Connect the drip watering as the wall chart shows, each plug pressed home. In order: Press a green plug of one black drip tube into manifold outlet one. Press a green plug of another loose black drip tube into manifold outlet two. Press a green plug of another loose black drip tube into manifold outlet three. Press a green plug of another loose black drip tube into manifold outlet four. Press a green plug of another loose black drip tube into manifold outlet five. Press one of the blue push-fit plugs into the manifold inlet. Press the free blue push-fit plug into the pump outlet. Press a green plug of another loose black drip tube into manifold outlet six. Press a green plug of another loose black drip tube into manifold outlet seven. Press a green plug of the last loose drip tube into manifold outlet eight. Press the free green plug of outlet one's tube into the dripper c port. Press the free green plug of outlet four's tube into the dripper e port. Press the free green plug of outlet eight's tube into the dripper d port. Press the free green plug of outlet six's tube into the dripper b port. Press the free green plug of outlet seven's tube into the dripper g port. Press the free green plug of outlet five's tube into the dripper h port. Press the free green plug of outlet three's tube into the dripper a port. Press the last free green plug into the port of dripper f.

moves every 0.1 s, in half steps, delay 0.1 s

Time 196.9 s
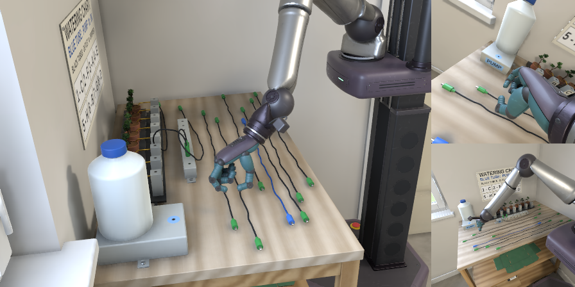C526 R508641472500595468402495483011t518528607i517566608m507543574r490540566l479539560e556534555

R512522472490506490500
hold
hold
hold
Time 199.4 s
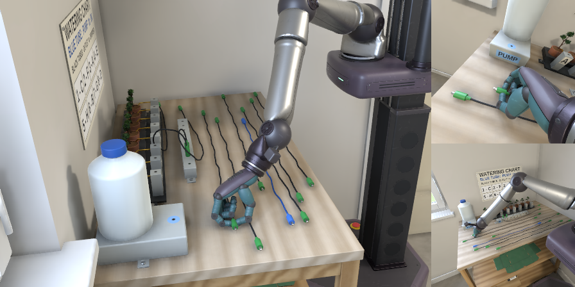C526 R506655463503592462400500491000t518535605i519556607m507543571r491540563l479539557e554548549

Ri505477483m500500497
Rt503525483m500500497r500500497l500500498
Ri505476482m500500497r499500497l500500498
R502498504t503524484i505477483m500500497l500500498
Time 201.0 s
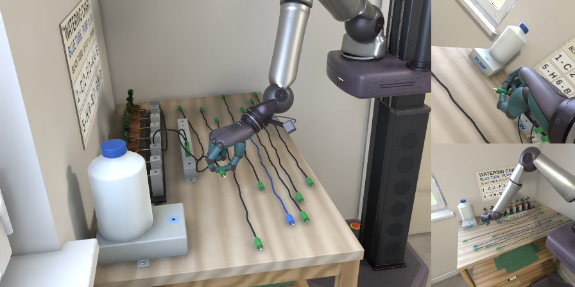C526 R498633494458590489426460446001t518534606i518557608m507545562r490543556l478542551e558523562

R477476596527450550500
R477478600525446550500
R475480604520444548500
R473484610518440546500
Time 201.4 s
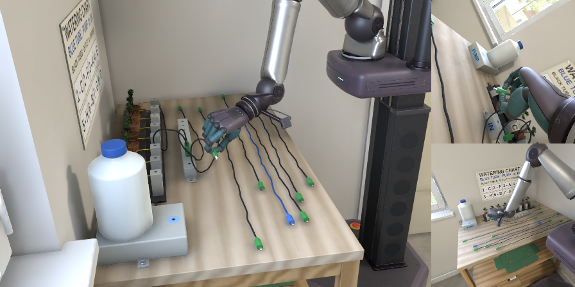C526 R492628511437576486462453421001t518535606i518557608m507545562r490543556l478542551e553520573

R471488612516438542500
R467494612514436538500
R465498606514434536500
R463502602516432534500
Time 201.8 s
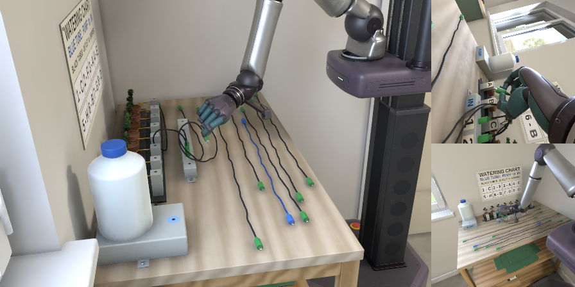C526 R486626530429561466506457410001t518535606i518556608m507545562r490543556l478542551e546522588

R463506592520432530500
R463510582526432528500
R465512568534434524500
R467514556540440522500
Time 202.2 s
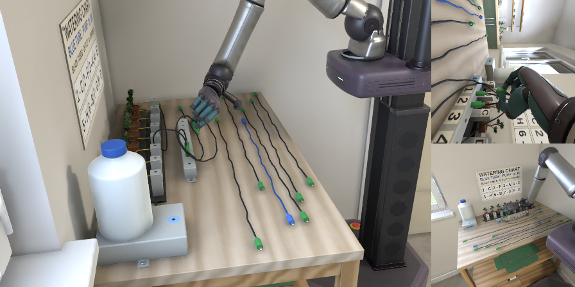C526 R480627544436556447548475416001t518535606i518556608m507545562r490543556l478542551e542527595

R468514546538446520500
R468514538530452518500
R472514530518462514500
R476514522508472512500
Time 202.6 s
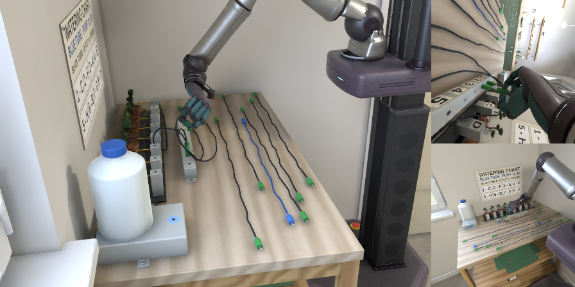C526 R475630551447561440573497432001t518535606i518556608m507545562r490543556l478542551e539532592

R484510514500482508500
R488504508
R494502504498496502500
hold
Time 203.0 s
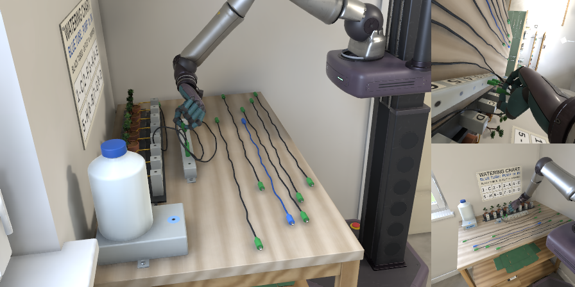C526 R472632552450559436579500438001t518535606i518556608m507545562r490543556l478542551e537536594

hold
hold
hold
hold
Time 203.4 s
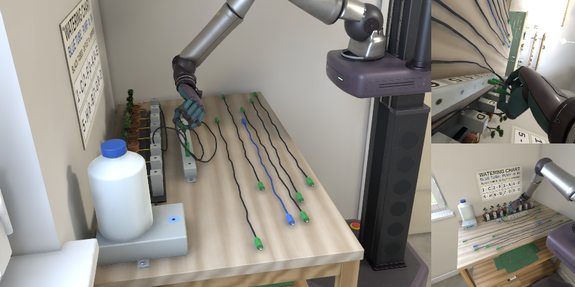C526 R472632552450559436579500438001t518535606i518556608m507545562r490543556l478542551e536537594

hold
R502498500
hold
hold
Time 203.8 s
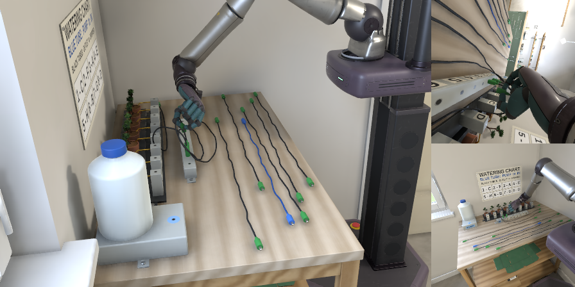C526 R472632552450559436579500438001t518535606i518556608m507545562r490543556l478542551e536537594

R506504500490500506500
R508512500478500510500
R510520500470500512500
R508522502468500514500
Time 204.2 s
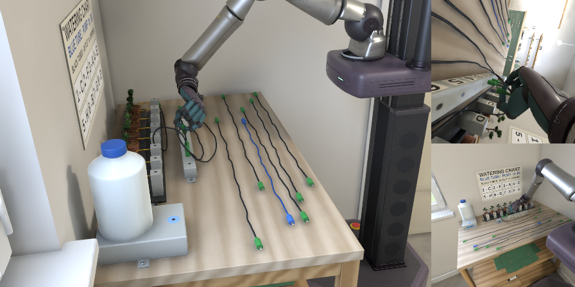C526 R473633552448550431579497439001t518535606i518556608m507545562r490543556l478542551e535540597

R508526500472500512500
R506526500478502510500
R504522500486502506500
R504514500
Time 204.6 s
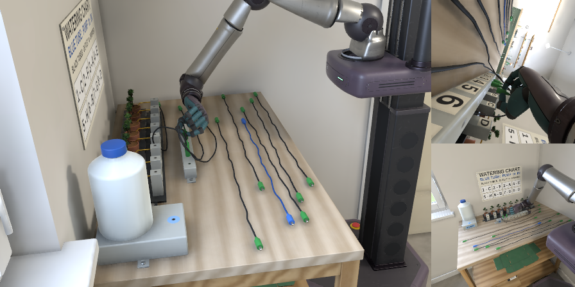C526 R473637551444536425579494439001t518535606i518556608m507545562r490543556l478542551e532547601

R502510500
R502506502
R502506502
R502508502
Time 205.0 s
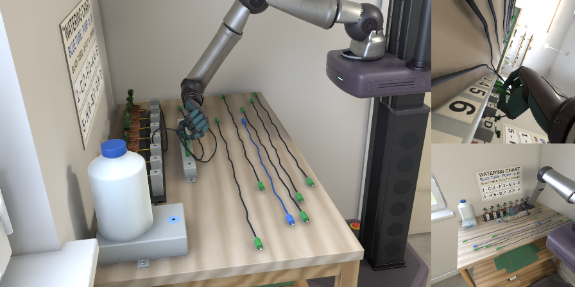C526 R474639551444535425579494439001t518535606i518556608m507545562r490543556l478542551e531549602

R500510504502500502500
R500512506
hold
hold
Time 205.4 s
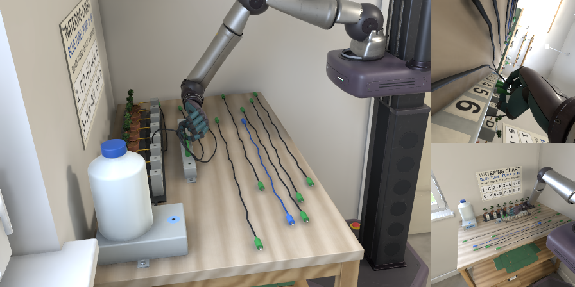C526 R473640551444535425579495439001t517535606i518557608m507545562r490543556l478542551e531549602

R500508504500500500500
hold
hold
R498514506502504502500t504520488i504481488m500500501
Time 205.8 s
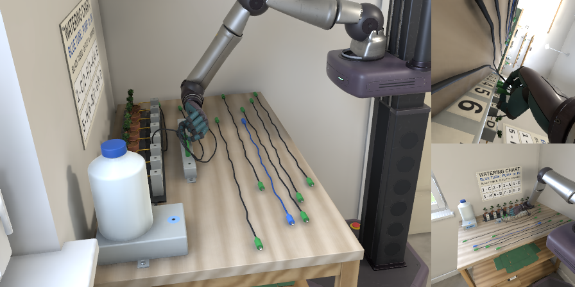C526 R473640552444535425579495439001t517535606i518557608m507545562r490543556l478542551e531550602

R496520508504508502500t505525483i506477482
R496526508506518500500i506476482
R496528508506528498500t505525483i506475481
R498530510504540498500
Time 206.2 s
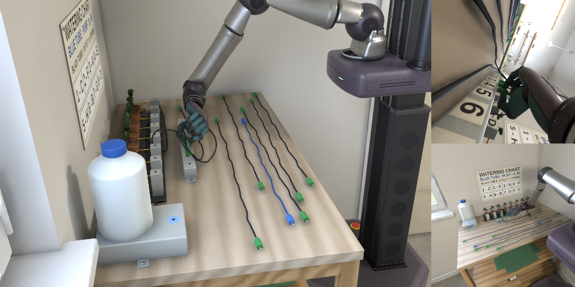C526 R473642552438536431573496432000t517536605i518558608m507545563r490543556l478542551e531548601

R500526510502546500500t505524484
R500526512502536500500
hold
R496522512504508498500
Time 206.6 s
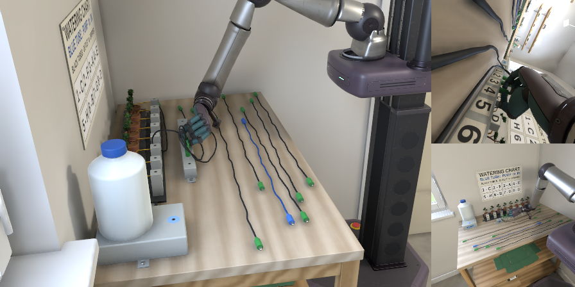C526 R472643552425536445558495419000t514537605i518558608m507545563r490543556l478542551e533544602

hold
hold
R504504500t505518489i504479487
R510490490t502506497i502492497
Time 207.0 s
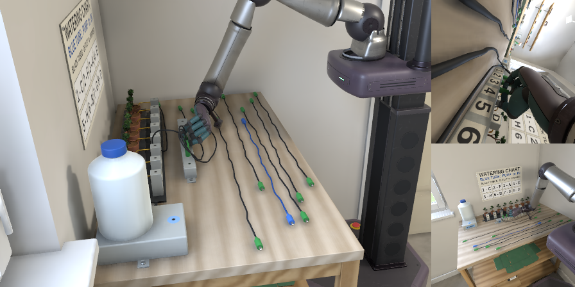C526 R472643552425537446557496418000t514537605i518558608m507545563r490543556l478542551e533543602

R510488488t500499500i500501500
R508490490t499498499i499503500
R508492494t499497499i499506500
R512494498t500493501i498507500m500499505r500498503l500498504
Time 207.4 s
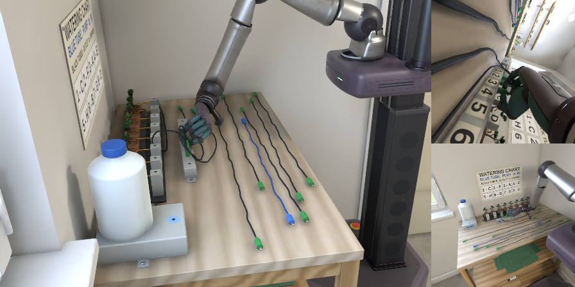C526 R473642552424538447556496417005t515533606i518561608m507545563r490543556l478542551e534541601

R520494506t502493501i499505500m500500506r500498506l500499503
R526492516t503495500m500500506r500499504l501498506
R530486522m500500506r500500502l501500503
R530482524t501501500r500500502l500500503
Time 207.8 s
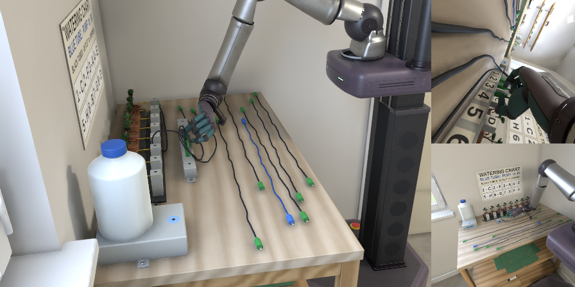C526 R477640553424537447556496418014t517526606i517566608m507545570r490541561l479540556e535538602

R522484516t500502500m500499504l500500502
R512490510r500500502
Rt500502500r500500502
Rt500501500r500500502l500500501
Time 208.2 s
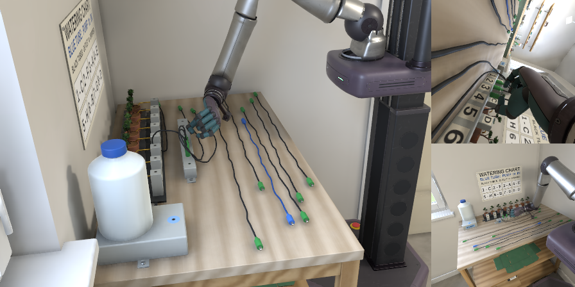C526 R480638555424537447556496418012t517528607i517566608m507544574r490541564l478540558e536536603

Rr500500502
R504496502l501500501
R508478510502498498500r500499501
R512456520506492492500r500499501l501499501
R516446538518478478500
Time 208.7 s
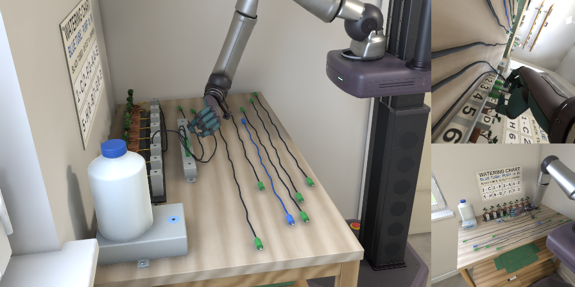C526 R481636556426539446558497418011t517528607i517566608m507544574r490540566l479539559e537533603

R519448550530466466500
R517460560542458460500
R515474564548456458500
R515486566552456459500
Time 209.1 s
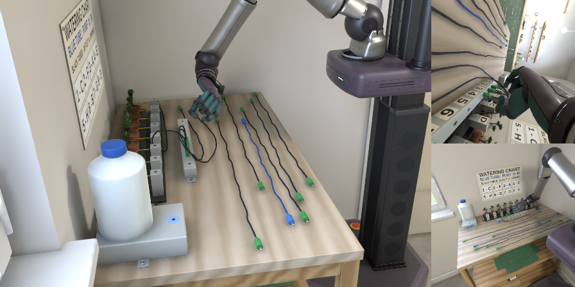C526 R485629565450565443574498433011t517528607i517566608m507544574r490540566l479539560e542525599

R515492566554456461500
R515498566556456467500
R515504566558454469500
R515508566560454473500
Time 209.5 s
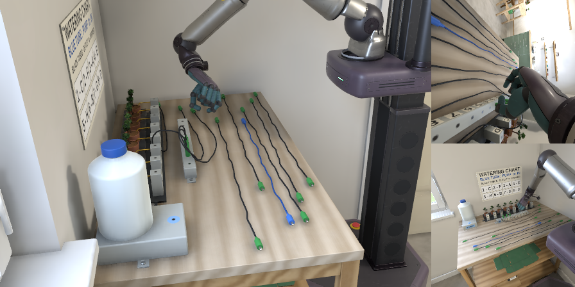C526 R488629578480589459589499454011t517528607i517566608m507544574r490540566l479539560e540530592

R515514566560456477500
R515520566562456483500
R515524568564456487500
R517530568564456489500e503556422
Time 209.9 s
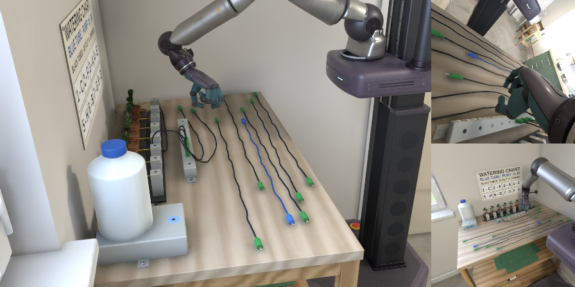C526 R491633591498600491598500479011t517528607i517566608m507544574r490540566l479539560e539537582

R517538568564456493500e511570402
R517544566560458497500e521580392
R515546560552462501500e527586394
R513544550540472502500e525580418
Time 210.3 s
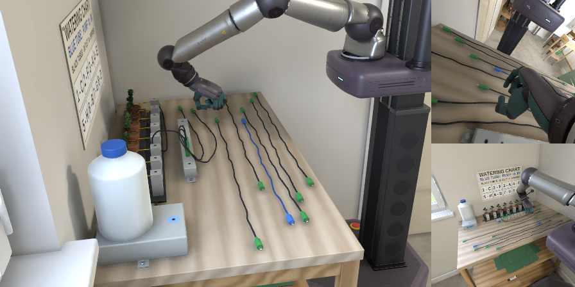C526 R494640603499596527600500504011t517528607i517566608m507544574r490540566l479539560e541549565

R510540540526482504500e517570442
R506526526514490502500e510548468
Re504524486
R502502504
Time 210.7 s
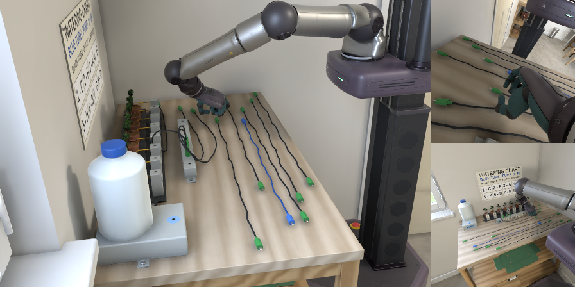C526 R495645609495592538599500512011t517528607i517566608m507544574r490540566l479539560e544558557

hold
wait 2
R512512510e500516494
R518526520e506530486
R522538522
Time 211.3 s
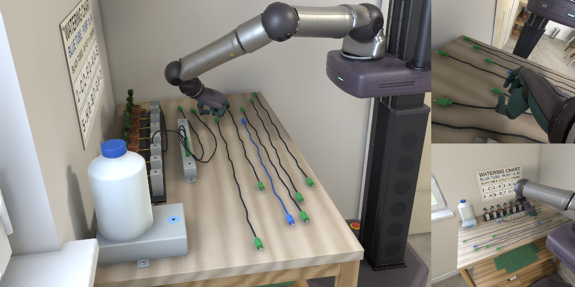C526 R496646609495592538599500513011t517528607i517566608m507544574r490540566l479539560e544560556

R516542520t500505500i501495500
R510538512
R506532508i501495500
R502522502i500495500
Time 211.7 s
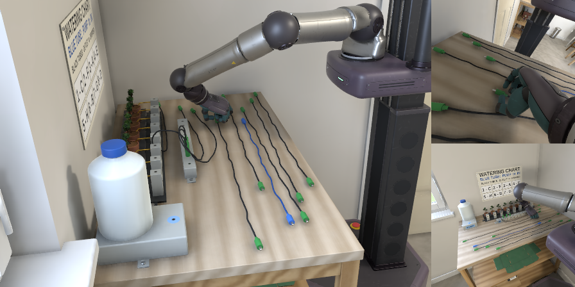C526 R498653612495592538599500513005t517532607i518562608m507544574r490540566l479539560e544565556

R502514502i500495500
Rt500497500i500497500
Rt501507496i502492495m500500499r500500499l500501499
Rt502517490i504484489m500500497r500500497l500500497
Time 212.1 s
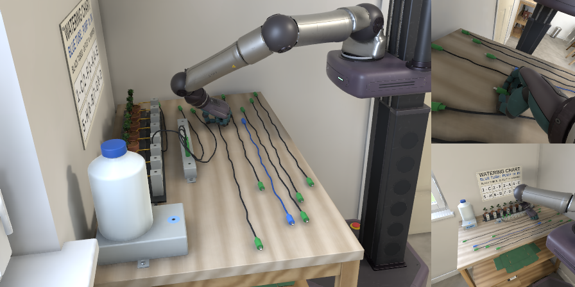C526 R498655612495592538599500513004t518532606i518558608m507544574r490540566l479539560e544566556

Rt503525485i505479484l501500497
Rt503523486m500500497r500500497l501500497
Rt503524485i505478485m500500497r500500497l501501497
R502502502m500500497
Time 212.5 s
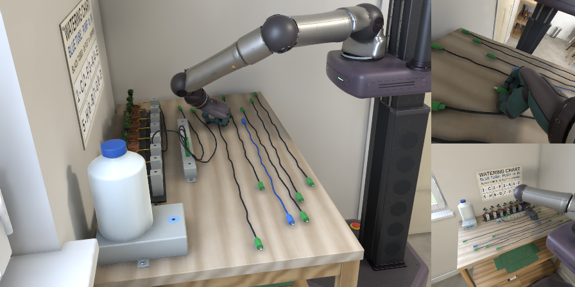C526 R498655612495592538599500513000t518535605i519557606m507544571r490540563l479539556e544566556

Rm500500497r500500497l500500498
Ri505477484m500500497r500501497l500500498
R502500502t502521486i505478485m500500497l500500498
R502484500t502519488i504480487m500500497r500501498l500501498
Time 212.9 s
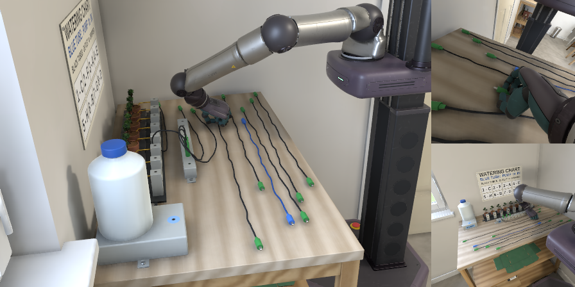C526 R498655612495592538599500513000t518536605i519557607m507544567r490540559l479540554e544566556

R500462494498500500500t502518489i504481488m500500497r500501498
R494430476490506500500t502516491i504483490l500501498
R488408456478514498500t501511494i503487493m500501498r500501498
R481404438460524498500t500507496i502491495m500501498l500501498
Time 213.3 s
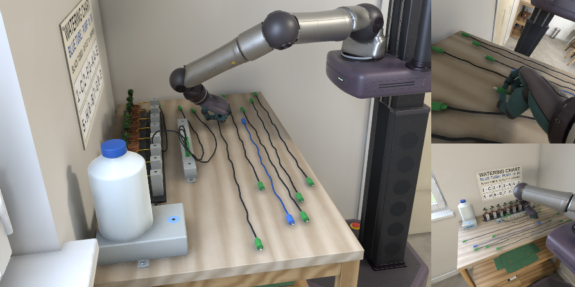C526 R497648609496594535599500511000t518535606i518557607m507544563r490541557l478541551e544559556

R477412428446532499500t500506497i502491496r499501499l500501499
R475428422436536501500t501509496i502490495r499502499
R475442422434538503500t501511495i502489494
R475458422432538509500t501512493i502487492m500500501r500501500
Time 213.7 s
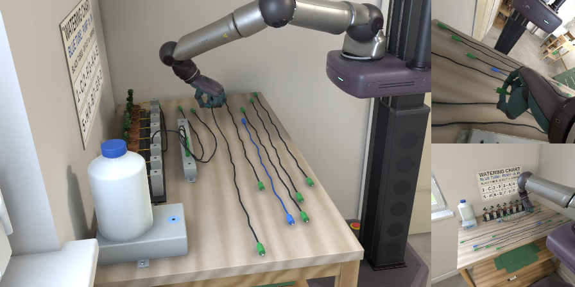C526 R493634595500600504600501492002t517534606i519557608m507545562r490543555l478542550e541546567

R475468424432538513500t502514492i503486491l500500501
R473478424432540517500t502516491i503485490
R469486426434540521500
R463496426436540525500t502515491
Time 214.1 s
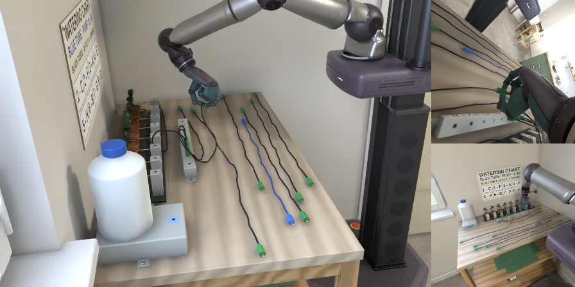C526 R488628580488593466595500469001t517535606i519557607m507545563r490543556l478542551e540539577

R457504430438538527500i503485491
R453512436444536529500
R451520446452532526500
R458522460464524522500
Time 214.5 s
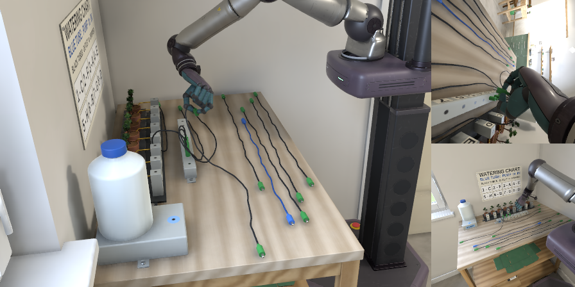C526 R479628567464573441585500448001t517535606i519557607m507545563r490543556l478542551e538538583

R464522472476518516500
R476516484486510510500
R484512492492506506500t502511494i502489494l501500500
R492506498t502506497i501493497m500500499
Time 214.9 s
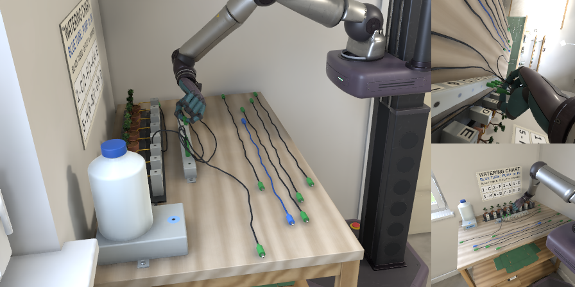C526 R472631562452560436580500440001t517535606i519557607m507545563r490543556l478542551e536541585

R496504500498502502500i499494497
R500500500
Ri500493496
hold
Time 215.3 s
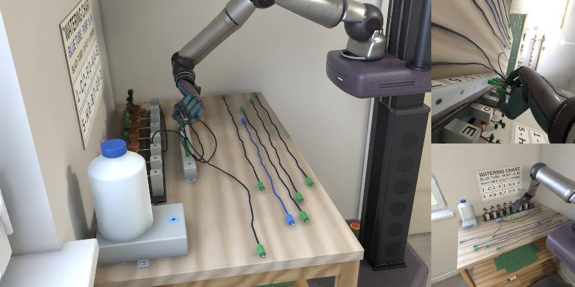C526 R471632561451559436579500439002t518534606i518557608m507545562r490543556l478542551e536542586

hold
R506506500490500508500
R508512500480500516500
R510520500472500522500
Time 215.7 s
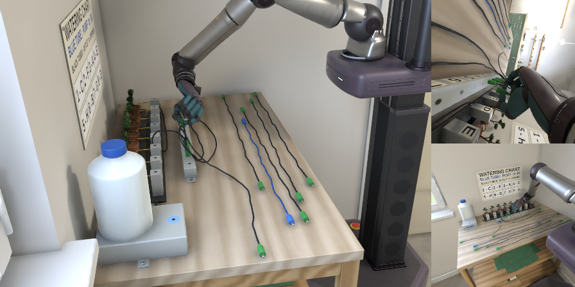C526 R471632561449556434579500439002t518534606i519557608m507545562r490543556l478542551e535543587

R508522500472500524500
R508526500474500520500
R506528500480500516500
R504522502488500510500
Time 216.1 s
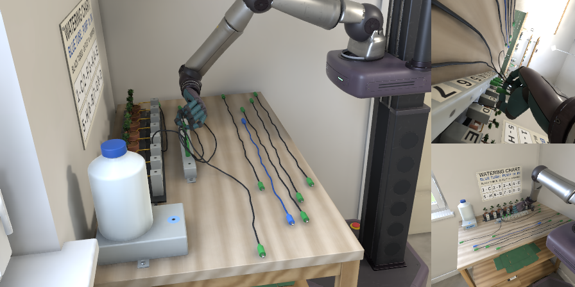C526 R472636560443538427579501439002t518534606i519557608m507545562r490543556l478542551e532548592

R502514500
R502508502
R502506502
R502506502
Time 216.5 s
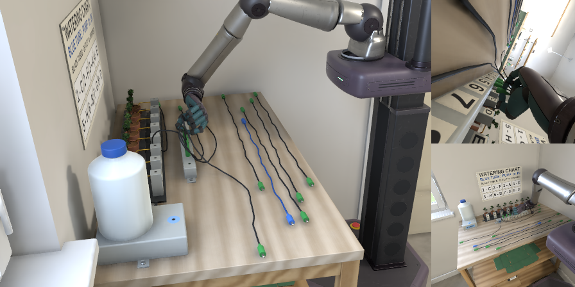C526 R472639560442533426579501439002t518534606i519557608m507545562r490543556l478542551e532551592

R502508502
R500510504
R498512506i501492496m500500501
Rt501509496i502490495
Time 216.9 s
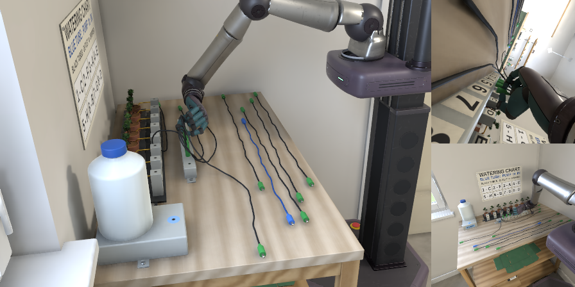C526 R472640561442533426579501439002t518534606i519557608m507545562r490543556l478542551e531552593

R500510504t501510495i502489494
Rt501512494i502487492
Rt502513493i502486491
Rt502514493i502484490
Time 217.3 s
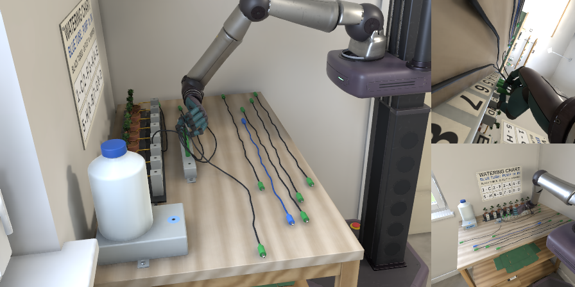C526 R472640560442533425579501439001t517535605i521558608m507545563r490543556l478542551e531553593

Rt503514494
hold
hold
R498510506502504498500t505516491i503481487
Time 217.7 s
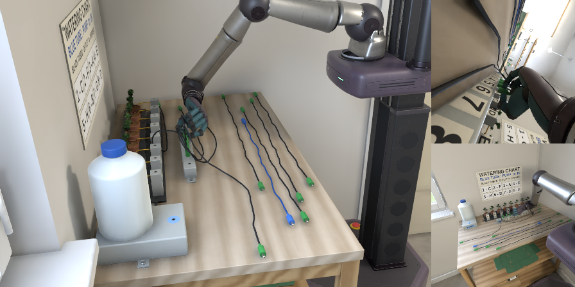C526 R472641561442533426579501439001t516536605i519558608m507545563r490543556l478542551e531553593

R496518508504508498500t506522487i505477482
R496524508506518496500t506522486i505476481
R496528508506528496500t505523486i506475481
R498528510506542496500t505523485
